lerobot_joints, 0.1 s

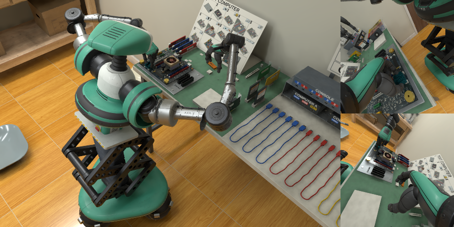R joints 125 65 -79 100 124 -84 -33, 492 -204 1031, 0 0 -100, 25 97 0, 70, tips 15 4 124, 23 89 125, 7 89 125, -10 41 67, -21 39 60. L joints -26 103 51 133 130 -60 -46, 369 147 891, 0 -3 -100, 3 100 -3, 18, tips 15 -24 124, 15 -69 125, 7 -45 63, -10 -43 56, -22 -42 51. Torso joints 127. Base. Camera -412 -952 1964, 43 51 -74, 76 -65 -1
{"right_j1.pos": 125.0, "right_j2.pos": 64.5, "right_j3.pos": -79.3, "right_j4.pos": 100.1, "right_j5.pos": 124.2, "right_j6.pos": -84.2, "right_j7.pos": -32.5, "right_grip.pos": 73, "right_thumb_x.pos": 14.7, "right_thumb_y.pos": 4.4, "right_thumb_z.pos": 124.2, "right_index_x.pos": 23.5, "right_index_y.pos": 88.9, "right_index_z.pos": 124.9, "right_middle_x.pos": 6.5, "right_middle_y.pos": 89.0, "right_middle_z.pos": 124.7, "right_ring_x.pos": -9.7, "right_ring_y.pos": 40.7, "right_ring_z.pos": 66.5, "right_little_x.pos": -21.0, "right_little_y.pos": 39.4, "right_little_z.pos": 59.9, "left_j1.pos": -25.6, "left_j2.pos": 103.4, "left_j3.pos": 51.1, "left_j4.pos": 133.0, "left_j5.pos": 129.7, "left_j6.pos": -60.1, "left_j7.pos": -46.4, "left_grip.pos": 19, "left_thumb_x.pos": 14.9, "left_thumb_y.pos": -23.8, "left_thumb_z.pos": 123.8, "left_index_x.pos": 14.5, "left_index_y.pos": -68.7, "left_index_z.pos": 124.8, "left_middle_x.pos": 6.7, "left_middle_y.pos": -44.8, "left_middle_z.pos": 62.7, "left_ring_x.pos": -10.5, "left_ring_y.pos": -43.0, "left_ring_z.pos": 55.8, "left_little_x.pos": -22.0, "left_little_y.pos": -41.8, "left_little_z.pos": 50.5, "t1.pos": 126.6, "forward.pos": 0.0, "left.pos": 0.0, "turn_left.pos": 0.0}

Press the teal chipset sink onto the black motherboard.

{"right_j1.pos": 125.0, "right_j2.pos": 64.5, "right_j3.pos": -79.3, "right_j4.pos": 100.1, "right_j5.pos": 124.2, "right_j6.pos": -84.3, "right_j7.pos": -32.5, "right_grip.pos": 73, "right_thumb_x.pos": 14.7, "right_thumb_y.pos": 3.8, "right_thumb_z.pos": 124.2, "right_index_x.pos": 23.5, "right_index_y.pos": 89.6, "right_index_z.pos": 124.9, "right_middle_x.pos": 6.5, "right_middle_y.pos": 89.8, "right_middle_z.pos": 124.6, "right_ring_x.pos": -9.7, "right_ring_y.pos": 40.6, "right_ring_z.pos": 65.9, "right_little_x.pos": -20.8, "right_little_y.pos": 39.4, "right_little_z.pos": 60.0, "left_j1.pos": -25.6, "left_j2.pos": 103.0, "left_j3.pos": 50.9, "left_j4.pos": 133.4, "left_j5.pos": 129.5, "left_j6.pos": -60.2, "left_j7.pos": -46.6, "left_grip.pos": 4, "left_thumb_x.pos": 13.8, "left_thumb_y.pos": -46.5, "left_thumb_z.pos": 117.2, "left_index_x.pos": 17.8, "left_index_y.pos": -47.6, "left_index_z.pos": 118.1, "left_middle_x.pos": 6.7, "left_middle_y.pos": -44.8, "left_middle_z.pos": 62.6, "left_ring_x.pos": -10.2, "left_ring_y.pos": -42.4, "left_ring_z.pos": 56.0, "left_little_x.pos": -21.4, "left_little_y.pos": -41.3, "left_little_z.pos": 51.4, "t1.pos": 126.5, "forward.pos": 0.0, "left.pos": 0.0, "turn_left.pos": 0.0}
